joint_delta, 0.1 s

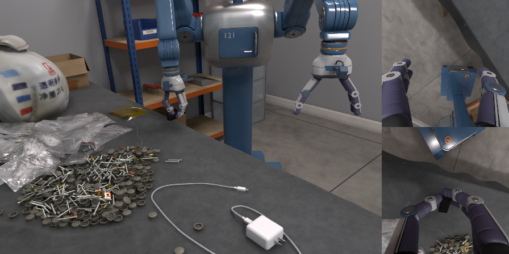R joints 149 6 130 -13 -18 -54, 413 -235 54, 0 2 -100, 45 89 2, 6, tips 0 -14 145, 12 2 144, -12 17 147. L joints 130 0 65 0 -64 90, 659 227 154, 0 0 -100, 0 -100 0, 126, tips 0 75 145, 12 -74 147, -12 -74 147. Torso joints 604. Camera 1449 -13 450, -91 -15 -40, -13 99 -7

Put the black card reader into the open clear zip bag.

R520675456255406527494t500505498i500500501m500492497 L501500501500501500500
